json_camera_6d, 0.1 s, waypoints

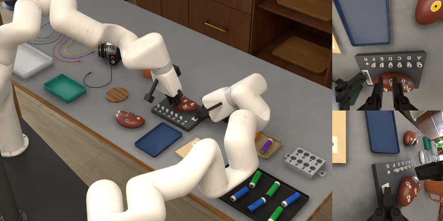R 127 14 1991, -66 38 65, -46 -88 5, 0. L 27 -42 1997, 28 70 66, -67 -36 65, 19. Camera 1332, -3 -77 -64
{"right": {"position": [0.127, 0.014, 1.991], "rotation": [-0.590, 0.270, -0.761, -0.464, -0.884, 0.046], "gripper": 0.000}, "left": {"position": [0.027, -0.042, 1.997], "rotation": [-0.693, 0.622, -0.365, -0.666, -0.358, 0.654], "gripper": 0.019}}

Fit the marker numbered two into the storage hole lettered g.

{"right": {"position": [0.127, 0.026, 1.999], "rotation": [-0.594, 0.255, -0.763, -0.466, -0.882, 0.068], "gripper": 0.000}, "left": {"position": [0.018, -0.052, 2.003], "rotation": [-0.682, 0.668, -0.297, -0.635, -0.339, 0.694], "gripper": 0.023}}
